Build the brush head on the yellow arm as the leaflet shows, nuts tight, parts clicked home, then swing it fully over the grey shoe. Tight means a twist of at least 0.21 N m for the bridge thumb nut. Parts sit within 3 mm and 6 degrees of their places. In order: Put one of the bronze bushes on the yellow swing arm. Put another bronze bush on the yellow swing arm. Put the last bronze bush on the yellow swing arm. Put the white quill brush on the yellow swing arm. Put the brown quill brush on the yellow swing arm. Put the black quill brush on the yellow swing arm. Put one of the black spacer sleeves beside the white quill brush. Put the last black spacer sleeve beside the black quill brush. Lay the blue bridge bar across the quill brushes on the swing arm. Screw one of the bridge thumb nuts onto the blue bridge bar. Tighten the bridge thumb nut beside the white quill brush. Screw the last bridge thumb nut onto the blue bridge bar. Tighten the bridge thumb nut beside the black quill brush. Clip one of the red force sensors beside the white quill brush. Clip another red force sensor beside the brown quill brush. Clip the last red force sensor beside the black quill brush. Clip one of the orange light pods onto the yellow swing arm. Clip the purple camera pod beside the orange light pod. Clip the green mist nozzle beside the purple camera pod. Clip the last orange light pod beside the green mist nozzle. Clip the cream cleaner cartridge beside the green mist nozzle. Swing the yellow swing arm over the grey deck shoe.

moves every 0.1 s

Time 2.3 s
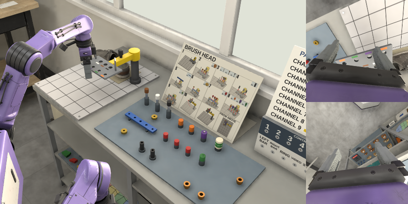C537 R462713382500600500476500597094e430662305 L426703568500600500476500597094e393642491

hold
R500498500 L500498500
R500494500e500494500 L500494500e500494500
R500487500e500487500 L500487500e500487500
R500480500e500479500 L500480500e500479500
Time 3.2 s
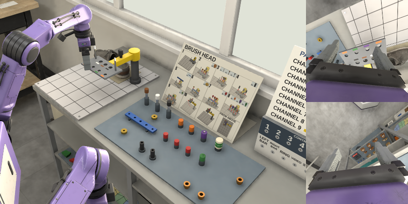C537 R462701382500600500476500597094e430651305 L426691568500600500476500597094e392631491

R500475500e500475500 L500475500e500474500
R500475500e500475500 L500475500e500475500
R500475500e500475500 L500475500e500475500
R500474500e500475500 L500475500e500475500
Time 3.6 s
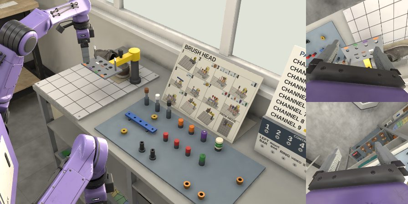C537 R462693382500600500476500597094e430642305 L426683568500600500476500597094e392622491

R500475500e500475500 L500475500e500475500
R500475500e500475500 L500475500e500475500
R500476500e500475500 L500476500e500475500
R500476500e500475499 L500476500e500475499
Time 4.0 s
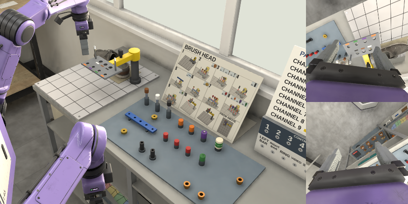C537 R462683382500600500476500597094e430633305 L426673568500600500476500597094e392613491

R500476499e500475499 L500475499e500475499
R500475499e500476499 L500475499e500475499
R500477500e501476499 L500477500e500475500
R500481500e502477499 L499481500e502475500
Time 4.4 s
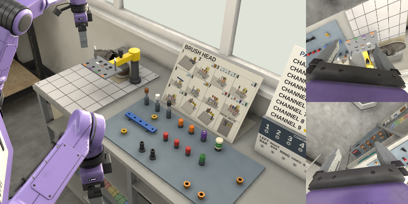C537 R462675382500600500476500597094e430625305 L426665568500600500476500597094e392604491

R500488500e502484499 L500488500e502483500
hold
hold
L500499500
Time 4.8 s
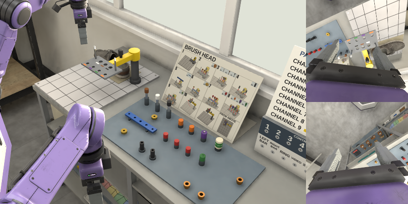C537 R462672382500600500476500597094e431621305 L426662568500600500476500597094e393600491

hold
hold
B500500496
B500500483
B500500466
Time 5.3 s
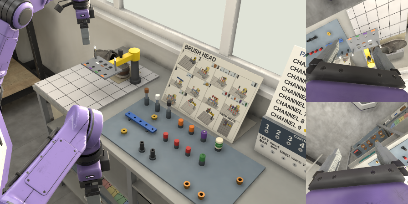C537 R461672380500600500479500598094e429621303 L430662566500600500479500598094e394600491

R500500498 L502499498 B500500457
B500500461
B500500477
B505500488
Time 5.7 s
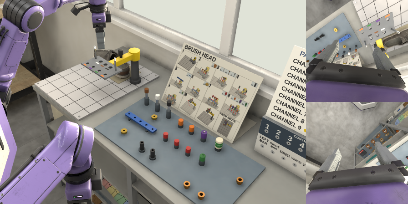C537 R459672369500600500488500599094e417621296 L446661558500600500488500599094e403600486

R499499504 L497501504 B517500484
R501500503 L501501503 B532499467
L507502499 B545498452
L510501495 B554497442
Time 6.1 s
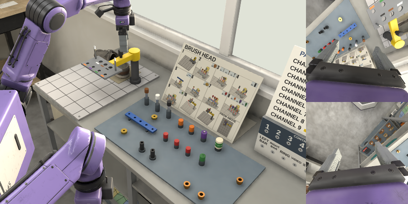C537 R468671361500600500499500600094e420621293 L476662550500600500499500600094e422600483

R505502495 B558497438
L501499498 B557497439
B552497444
B543498453
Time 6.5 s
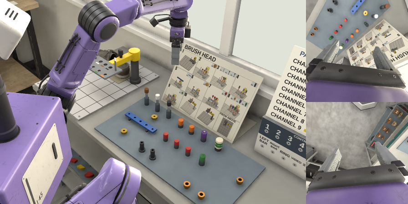C537 R483672342500600500517500599094e422621284 L525662527499600500517500599094e459600471

B531499468
R498499501 L496498501 B516499485
R497498503 L494498503
hold
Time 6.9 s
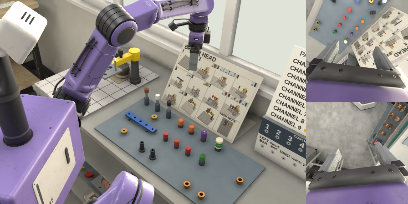C537 R487672337500600500521500598094e423621281 L535662520499600500521500598094e472600465

R496498503
hold
hold
hold
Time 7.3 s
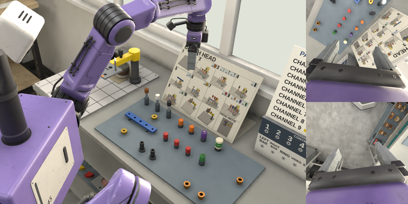C537 R486672337500600500521500598094e423621282 L535662520500600500521500598094e471600466

hold
hold
L503507495500492500500
L509515488500485499460
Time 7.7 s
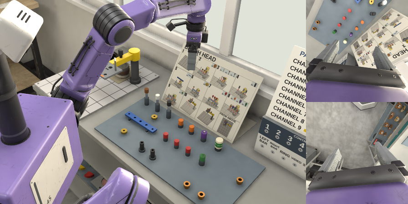C537 R486671338500600500521500598094e423621282 L535663520500600500516500599093e471600465

L515525480500480500460
L518530476500478500465
L519534473500478500500
L520535473500478500500
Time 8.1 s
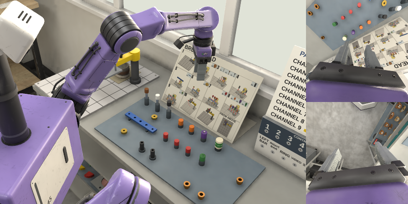C537 R486672337500600500521500598094e423621282 L540672512500600500493500600044e476603460

L520535472499478499500
L520535472500478499500e518517481
L520535472500478500500e518518481
L520535472500478500500e518520482
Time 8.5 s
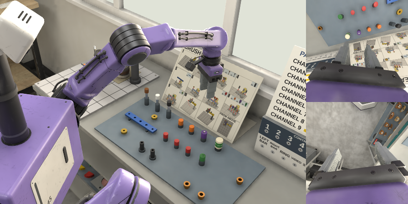C537 R486672337500600500521500598094e423621282 L548686501500600500463500593044e483609453

L521535472499478500500e517520485
L520535472499478499500
L520535472500478499500
L520535472500478500500
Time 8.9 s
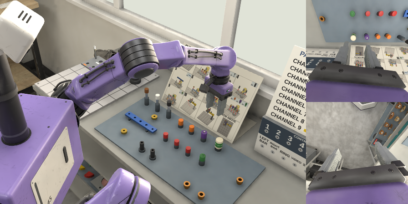C537 R486672337500600500521500598094e423621282 L556699491500600500439500580044e488616448

L520535472500478500500
L521536472500478500500
L521535473500479499500
L520535472500479499500
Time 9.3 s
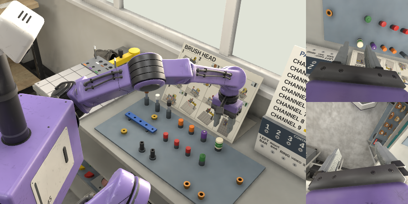C537 R486672337500600500521500598094e423621282 L563711482500600500421500561044e494625444

L520535472499478499500
L520535472499478500500e512531491
L520535472500478500500
L520535473500478500500
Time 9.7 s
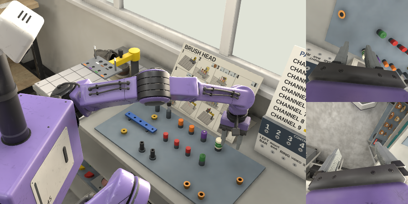C537 R486672337500600500521500598094e423621282 L570724472499600500407499537044e498635442

L520534473500478499500
L518531476500478499500
L515525480500478499500
L511518485500479499500
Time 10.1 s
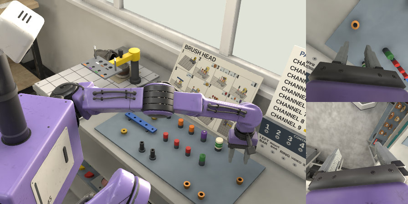C537 R486672337500600500521500598094e423621282 L576734463500600500401500511044e502646441

L506510492500486499500
L503504497
hold
L500500500
hold
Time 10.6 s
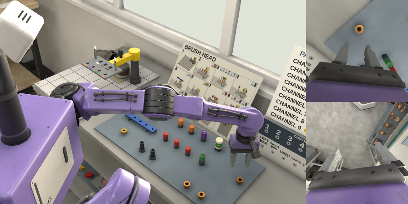C537 R486672337500600500521500598094e423621282 L577736462500600500400500502044e502649441

L500501498
L500504490
L500510481
L500518474500499500500
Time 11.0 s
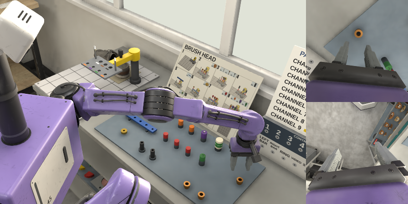C537 R486672337500600500521500598094e423621282 L577738458500600500400500502044e502650440

L500524474
L500525481
L500520490
L500513497
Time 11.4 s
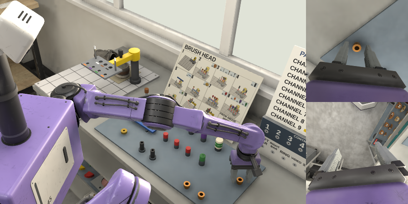C537 R486672337500600500521500598094e423621282 L577746452500600500400500501044e502655438

hold
hold
hold
L500500500500500500460
